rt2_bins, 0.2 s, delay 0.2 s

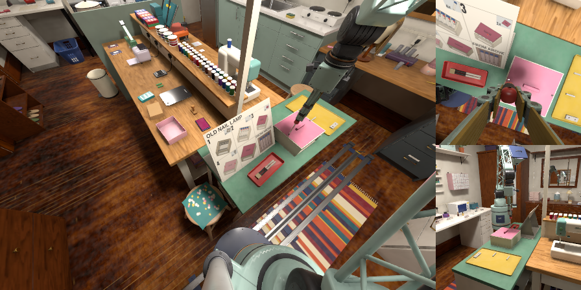R 683 143 1068, 0 0 -100, 97 -23 0, 31. Base. Camera 41 245 1565, 48 27 -83, 50 -87 0

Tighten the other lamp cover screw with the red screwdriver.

0 128 129 128 129 129 65 255 128 128 128
